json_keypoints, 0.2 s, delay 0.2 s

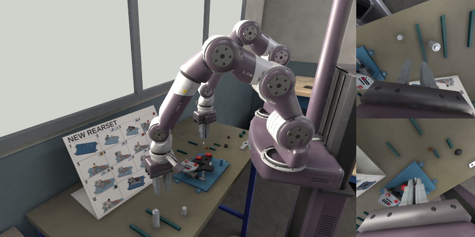R 347 -96 128, 0 -1 -100, -76 -65 1, 8. L 433 277 101, 0 0 -100, 73 68 0, 27. Base. Camera 228 864 623, 23 -89 -39, -97 -25 0
{"right": {"points": [347.6, -95.3, 248.3, 358.2, -87.1, 128.2, 336.7, -105.6, 128.4]}, "left": {"points": [432.6, 277.0, 220.9, 449.5, 292.6, 100.9, 415.5, 260.8, 101.0]}, "base": [0.0, 0.0, 0.000]}

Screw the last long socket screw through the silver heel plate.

{"right": {"points": [355.9, 1.7, 246.0, 355.5, 11.7, 126.0, 355.3, -8.3, 126.0]}, "left": {"points": [432.5, 277.4, 220.8, 449.4, 292.8, 100.8, 415.4, 261.0, 100.9]}}
